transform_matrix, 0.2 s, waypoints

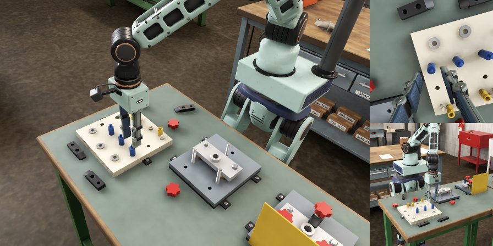R 571 -98 960, 0 0 -100, -1 -100 0, 37. Base. Camera 907 434 1543, -55 -53 -65, -73 68 7
matrix: 1.000 -0.007 0.004 0.571 -0.007 -1.000 -0.003 -0.098 0.004 0.003 -1.000 0.960; gripper: 0.037
base: 0.000 0.000 0.000

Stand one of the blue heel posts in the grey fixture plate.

matrix: 1.000 -0.015 -0.005 0.571 -0.015 -1.000 -0.001 -0.098 -0.005 0.001 -1.000 0.952
